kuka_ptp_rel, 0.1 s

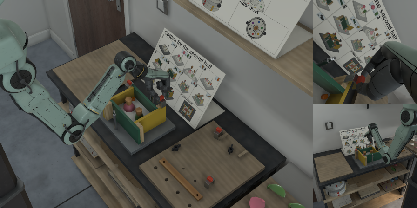R joints 7 13 115 -18 -88 -9, 617 -139 185, -3 -34 -94, 98 -19 3, 8, tips 20 36 148, 21 73 150, 8 54 75, -13 52 67. Torso joints 764. Camera -315 -942 1434, 51 46 -73, 67 -75 0

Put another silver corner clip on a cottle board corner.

PTP_REL {A1 0.04, A2 0.01, A3 -0.44, A4 -0.17, A5 -0.04, A6 1.26}
GRIP(0.0)
